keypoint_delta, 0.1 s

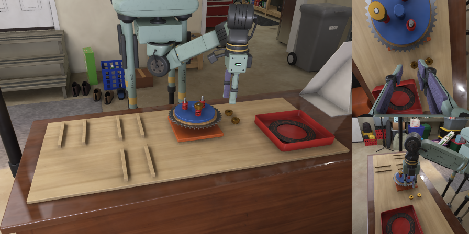R 183 401 838, 0 100 0, 1 0 100, 34. Base. Camera 520, 0 50 87, 100 -1 0

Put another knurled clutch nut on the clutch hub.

R519528509525500507475500495 B500500500
